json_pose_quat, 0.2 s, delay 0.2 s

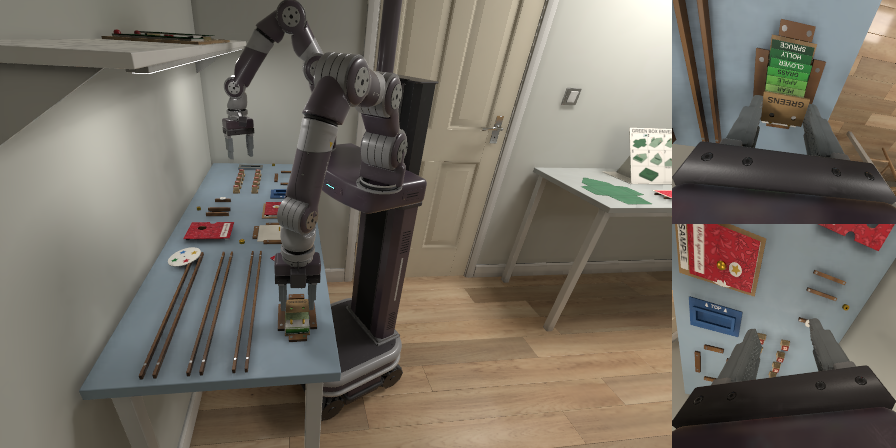R 320 -286 212, 0 0 -100, 99 10 0, 61. L 387 355 59, 0 0 -100, -92 39 0, 51. Base. Camera 630 891 586, -46 -75 -48, -87 50 6
{"right": {"position": [0.320, -0.286, 0.212], "rotation": [0.001, -0.670, -0.743, -0.001], "gripper": 0.061}, "left": {"position": [0.387, 0.355, 0.059], "rotation": [0.002, -0.552, 0.834, 0.000], "gripper": 0.051}, "base": [0.000, 0.000, 0.000]}

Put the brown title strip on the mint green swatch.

{"left": {"position": [0.396, 0.375, 0.052], "rotation": [0.006, -0.552, 0.834, 0.001], "gripper": 0.044}}
